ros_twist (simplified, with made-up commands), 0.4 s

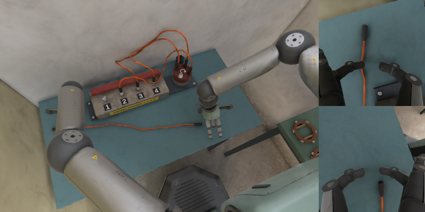R 418 -131 43, -13 -33 -93, -95 32 2, 29, tips 0 -24 129, 23 100 132, 0 22 131, -23 102 129. L 645 521 43, 11 34 -93, 94 -33 -1, 29, tips 0 24 129, 23 -102 130, 0 -22 130, -23 -101 131. Base. Camera 223 284 927, 36 -20 -91, -37 -93 5

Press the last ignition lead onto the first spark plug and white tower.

right_twist: {linear: {x: 0.001, y: -0.007, z: -0.002}, angular: {x: 0.01, y: 0.00, z: 0.00}}
right_gripper: {position: 0.028}
right_thumb: {thumb_x: 0.000, thumb_y: 0.000, thumb_z: 0.000}
right_index: {index_x: 0.000, index_y: 0.000, index_z: 0.000}
right_middle: {middle_x: 0.000, middle_y: 0.000, middle_z: 0.000}
right_ring: {ring_x: 0.000, ring_y: 0.000, ring_z: 0.000}
left_twist: {linear: {x: 0.000, y: -0.007, z: 0.004}, angular: {x: 0.01, y: 0.00, z: 0.00}}
left_gripper: {position: 0.029}
left_thumb: {thumb_x: 0.000, thumb_y: 0.000, thumb_z: 0.000}
left_index: {index_x: 0.000, index_y: 0.000, index_z: 0.000}
left_middle: {middle_x: 0.000, middle_y: 0.000, middle_z: 0.000}
left_ring: {ring_x: 0.000, ring_y: 0.000, ring_z: 0.000}
cmd_vel: {linear: {x: 0.000, y: 0.036}, angular: {z: 0.001}}
